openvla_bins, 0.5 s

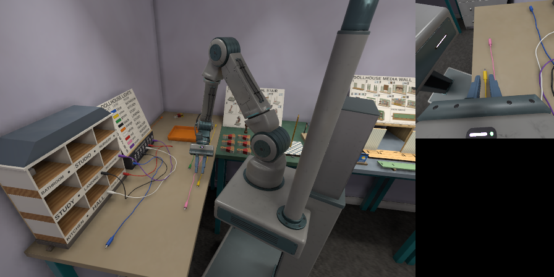R -38 149 895, -11 96 -25, -99 -8 11, 19. Base. Camera 1426, 2 -87 -49

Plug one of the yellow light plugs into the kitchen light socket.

126 149 123 128 126 127 43 128 128 128
